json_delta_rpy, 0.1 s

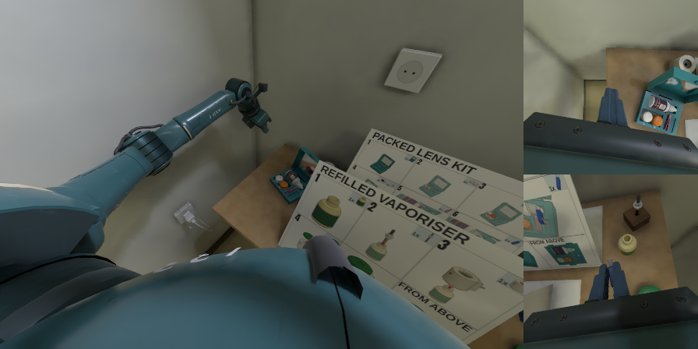R 300 -518 98, 63 -12 -76, -23 -97 -3, 9. L 674 184 167, 42 -27 -86, -56 -83 -1, 0. Base. Head 17 49. Camera 104 23 578, 63 19 -75, 29 -96 0

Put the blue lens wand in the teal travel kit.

{"right": {"position": {"x": 5.4, "y": -6.5, "z": 8.4}, "rotation": {"roll": 0.0, "pitch": -1.4, "yaw": -4.1}, "grip": 0.05}}
